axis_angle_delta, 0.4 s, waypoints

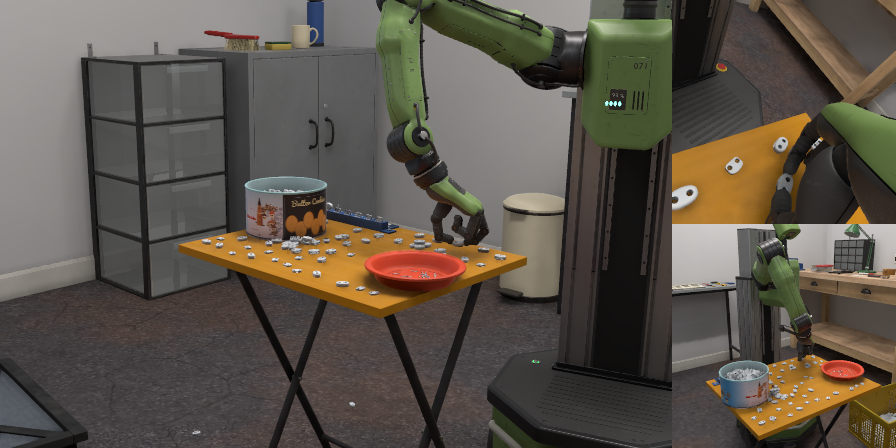R 354 -251 11, -3 -7 -100, -26 96 -6, 8, tips 18 30 106, 18 63 108, 7 45 63, -10 43 56. Base. Camera 1869 230 444, -87 -42 -24, -44 90 1

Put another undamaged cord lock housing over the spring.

position: -0.1 -0.1 1.5; gripper: 0.0; thumb: 0.0 0.4 -0.2; index: 0.0 -0.6 -0.3; middle: 0.0 0.1 0.0; ring: 0.0 0.0 0.1
base: 0.0 0.0 0.0
